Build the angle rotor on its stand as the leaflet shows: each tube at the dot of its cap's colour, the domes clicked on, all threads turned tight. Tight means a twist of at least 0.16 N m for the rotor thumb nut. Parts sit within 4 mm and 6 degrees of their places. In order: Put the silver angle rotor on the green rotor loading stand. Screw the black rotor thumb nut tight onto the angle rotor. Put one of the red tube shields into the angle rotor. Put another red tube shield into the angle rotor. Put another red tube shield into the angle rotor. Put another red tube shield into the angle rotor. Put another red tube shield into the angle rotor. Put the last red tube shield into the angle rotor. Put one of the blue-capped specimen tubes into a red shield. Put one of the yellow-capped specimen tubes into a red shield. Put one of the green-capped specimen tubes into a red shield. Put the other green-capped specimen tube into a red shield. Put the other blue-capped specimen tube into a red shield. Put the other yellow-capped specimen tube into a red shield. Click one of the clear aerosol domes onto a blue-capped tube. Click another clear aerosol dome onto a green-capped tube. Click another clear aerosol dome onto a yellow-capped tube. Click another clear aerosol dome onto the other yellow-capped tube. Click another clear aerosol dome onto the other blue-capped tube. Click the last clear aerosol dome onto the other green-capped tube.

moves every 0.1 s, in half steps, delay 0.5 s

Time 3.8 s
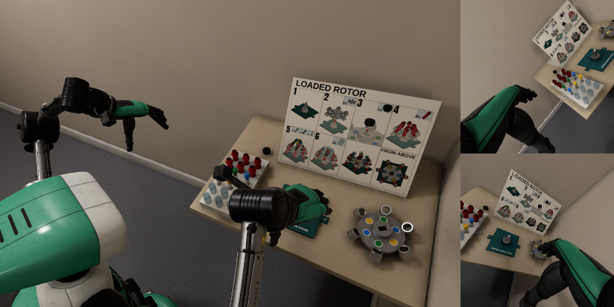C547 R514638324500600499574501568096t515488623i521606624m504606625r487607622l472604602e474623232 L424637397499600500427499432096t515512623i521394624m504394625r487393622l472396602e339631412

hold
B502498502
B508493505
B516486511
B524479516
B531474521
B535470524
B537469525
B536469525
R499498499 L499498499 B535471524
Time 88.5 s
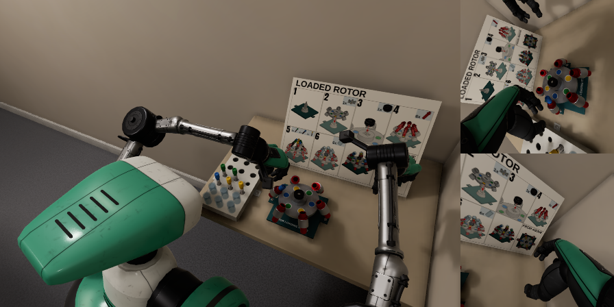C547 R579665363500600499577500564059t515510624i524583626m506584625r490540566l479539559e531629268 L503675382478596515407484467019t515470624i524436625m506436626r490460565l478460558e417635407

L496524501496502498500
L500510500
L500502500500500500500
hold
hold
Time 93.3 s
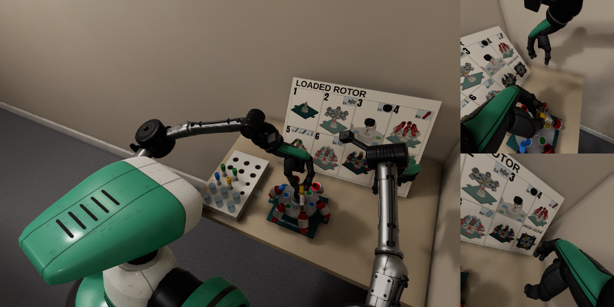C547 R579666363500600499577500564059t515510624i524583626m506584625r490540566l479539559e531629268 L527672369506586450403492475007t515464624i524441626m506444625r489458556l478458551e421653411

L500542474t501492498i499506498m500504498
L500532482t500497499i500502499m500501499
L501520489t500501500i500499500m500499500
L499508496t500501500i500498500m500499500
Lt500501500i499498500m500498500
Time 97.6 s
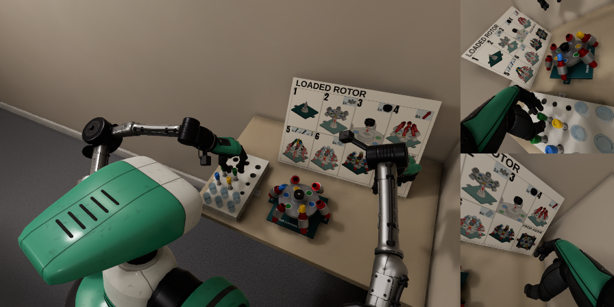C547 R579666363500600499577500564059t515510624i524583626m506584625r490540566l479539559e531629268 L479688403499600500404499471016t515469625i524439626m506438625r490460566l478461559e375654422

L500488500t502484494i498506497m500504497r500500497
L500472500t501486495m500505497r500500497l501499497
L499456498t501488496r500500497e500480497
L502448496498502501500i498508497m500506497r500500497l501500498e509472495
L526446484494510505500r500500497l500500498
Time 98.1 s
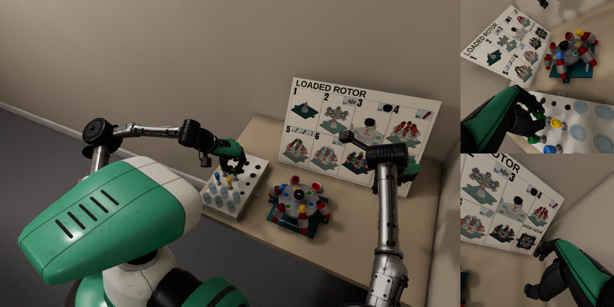C547 R579666363500600499577500564059t515510624i524583626m506584625r490540566l479539559e531629268 L479689403499600500404499471008t515466625i524444626m506442626r490460566l478461559e375655422

L551450468486520512500
L572460456482526515500r500499497l500500498
L580470449481528518500
L583478447481530518500r500499497l500499498
L585482445480530517500e618486464
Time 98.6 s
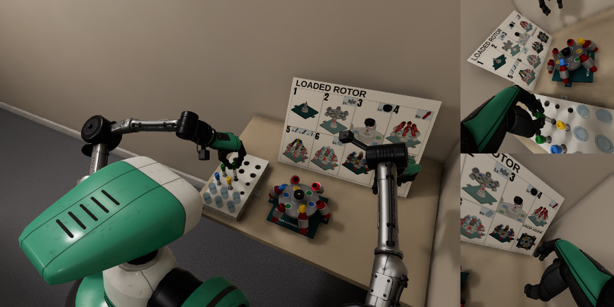C547 R579665363500600499577500564059t515510624i524583626m506584625r490540566l479539559e531629268 L479681402499600499404498472007t515464624i524443626m506441625r490460561l479460555e376651421

L585484445480528517500
L585484445480528517500t500488496r500499499l500499499
L583488447480528517500
L581492448482528515500
L570498452483524514500e603494399
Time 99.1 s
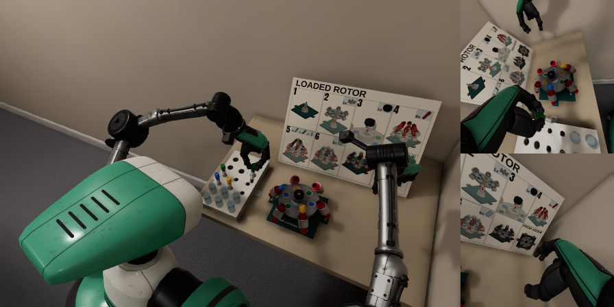C547 R579666363500600499577500564059t515510624i524583626m506584625r490540566l479539559e531629268 L497672390482597486402482496007t515464624i524443626m506441625r490459557l478460552e401647418

L555502457486518512500e582490398
L533508470492512506500e548492429
L513512481495506504500e523500465
L503508495498502501500
hold
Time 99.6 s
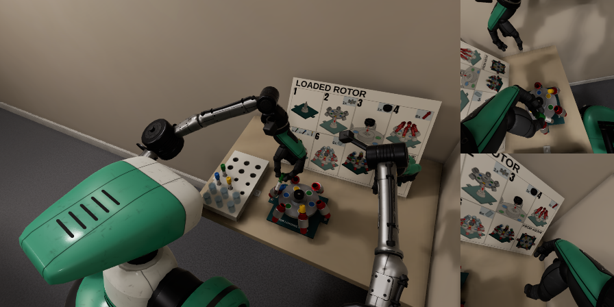C547 R579666363500600499577500564059t515510624i524583626m506584625r490540566l479539559e531629268 L517669377463590477408469525007t515464624i524443626m506441625r490458556l478458551e431646401

L500500500
hold
hold
hold
hold
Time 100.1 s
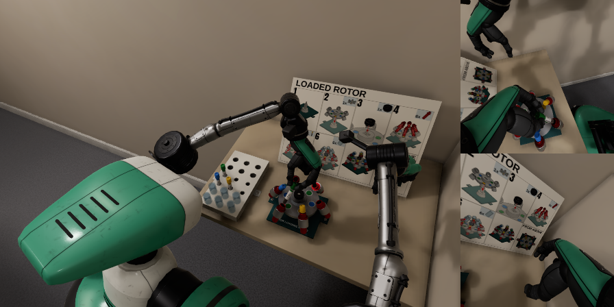C547 R579665363500600499577500564059t515510624i524583626m506584625r490540566l479539559e531629268 L523671371457587475412466534007t515464624i524443626m506441625r490458556l478458551e443645386

L497504500499500498500
L493508501
L489516499499498498500
L488522495
L484534490
L480542488
L476544486
L477540488t500491497i499505498m500504498r500499500e473510533
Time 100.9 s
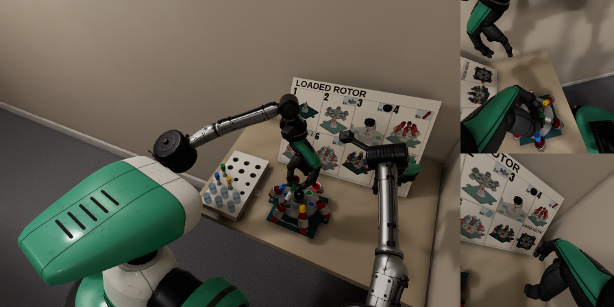C547 R579666363500600499577500564059t515510624i524583626m506584625r490540566l479539559e531629268 L522672371457587475412467534007t515464624i524443626m506441625r490458556l478458551e442645388

L484528490t500497499i500502499m500502499e485506520
L491516495t500501500i500499500m500499500r500501500
L496508495t500501500i500499500m500499500r500501500
Lt500501500i499498500m500498500
Lt500502500i500497500m500498500
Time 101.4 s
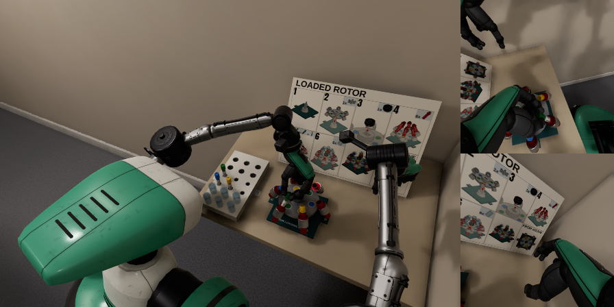C547 R579666363500600499577500564059t515510624i524583626m506584625r490540566l479539559e531629268 L518681369458587474412467533007t515464624i524443626m506441625r490458556l478458551e436650398

Lt500504500i500496500m500496500
Lm500497500
Lt500502500i500497500m500499500r500500503l500501504
L504488505r500501504l500501503
L510470509502498499500r500501507l501502506
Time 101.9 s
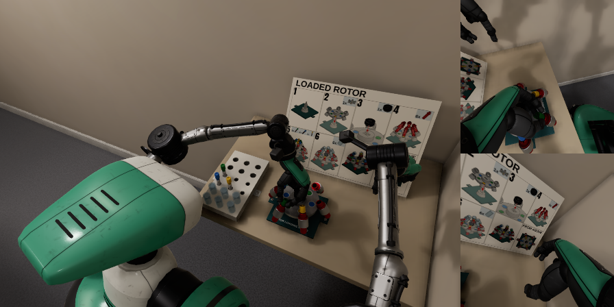C547 R579666363500600499577500564059t515510624i524583626m506584625r490540566l479539559e531629268 L516685367458587474412467533011t515466624i524442626m506440625r490458556l478458551e434651401

L502452524506494495500
L479440546512486490500r500501504l500500503
L448442566516480484500r500500502l500500502e423462554
L424454574517476483500r500500502e387466568
L408472574517476483500e376478567
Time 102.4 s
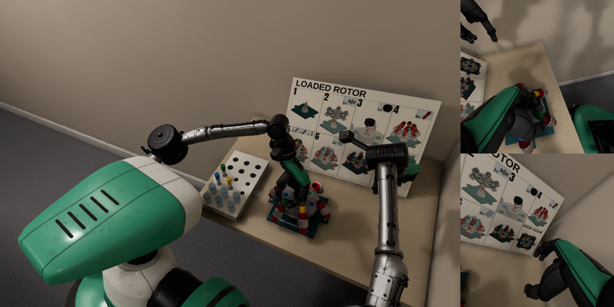C547 R579666363500600499577500564059t515510624i524583626m506584625r490540566l479539559e531629268 L516685367458587474412467533019t515470624i524437625m506436625r490459559l478459554e434651401

L402484573517476483500e368490557
L401492569517476483500e368496545
L400500568518476485500e369506533
L399510566518478485500e370514522
L399518566518478485500e370524512
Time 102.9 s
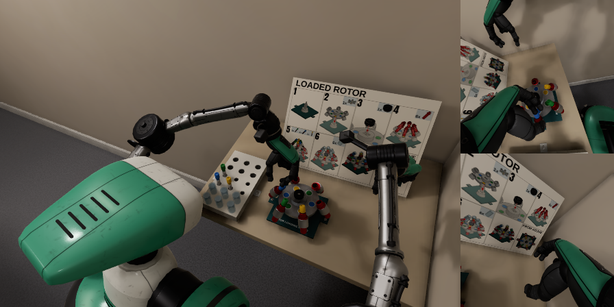C547 R579666363500600499577500564059t515510624i524583626m506584625r490540566l479539559e531629268 L509672379469593478405473519019t515470624i524436626m506437625r490460565l478461559e421643408

L408530558516478484500e373528501
L423546548515478487500
L449550532511484491500
L474546516508490494500
L491534505
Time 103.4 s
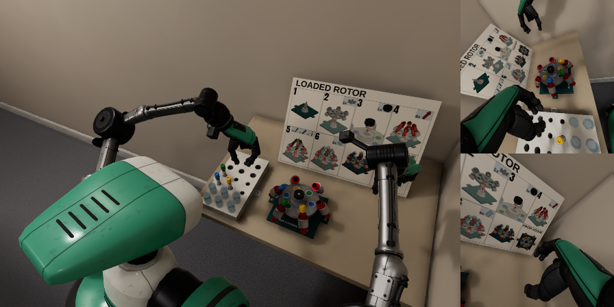C547 R579666363500600499577500564059t515510624i524583626m506584625r490540566l479539559e531629268 L485672397487599489401487495019t515470624i524436626m506437625r490460566l479461559e387643419

hold
L500504500
hold
hold
hold
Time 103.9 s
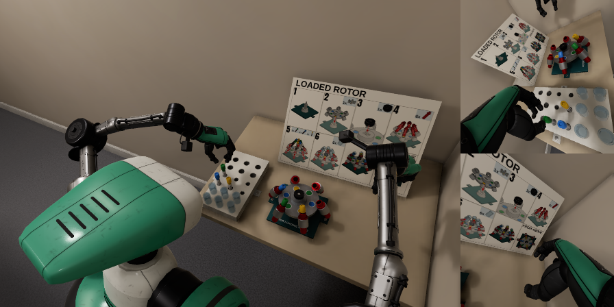C547 R579665363500600499577500564059t515510624i524583626m506584625r490540566l479539559e531629268 L469682408499600498402499479019t515470624i524436626m506437625r490460566l479461559e364651419

L500506500501498502500
L500514500
L502522499
L500522500t500497500i500503500m500502500
L500518500t500495500i500506500m500504500
L500512500m500504500
Lt500496500i500506500m500504500
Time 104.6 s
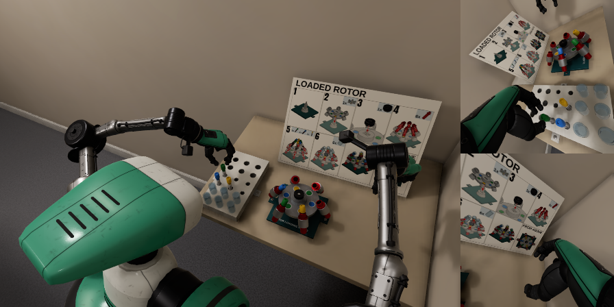C547 R579666363500600499577500564059t515510624i524583626m506584625r490540566l479539559e531629268 L469684408499600499402499478019t515470624i524436626m506437625r490460566l479461559e363652419

L499502498t500501500i500501500m500504500
Lt501498499i499502499m500501500
Lt501492498i499503499m500501499r500500499l500500499
L500488500t501487496i499505498m500502498r500500497l501500497
L500474500m500503498
